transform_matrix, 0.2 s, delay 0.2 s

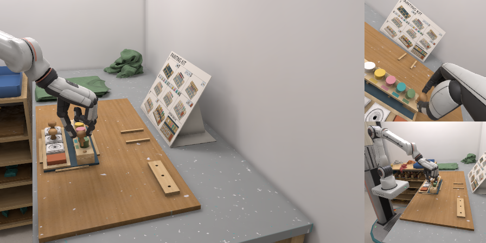R 576 20 928, 1 0 -100, 98 22 1, 12, tips 21 42 177, 22 89 179, 9 63 92, -14 60 82, -31 59 74. Base. Camera 733 -1030 1416, 14 91 -40, 99 -14 4
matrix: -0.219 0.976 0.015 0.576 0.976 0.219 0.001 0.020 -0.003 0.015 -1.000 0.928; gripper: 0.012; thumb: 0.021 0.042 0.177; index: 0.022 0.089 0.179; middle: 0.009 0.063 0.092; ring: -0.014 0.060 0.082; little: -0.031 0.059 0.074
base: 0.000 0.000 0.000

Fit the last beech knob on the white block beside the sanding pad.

matrix: -0.223 0.975 0.000 0.494 0.975 0.223 0.005 0.076 0.004 0.001 -1.000 0.916; gripper: 0.000; thumb: 0.022 0.051 0.175; index: 0.023 0.082 0.176; middle: 0.009 0.062 0.092; little: -0.030 0.059 0.074
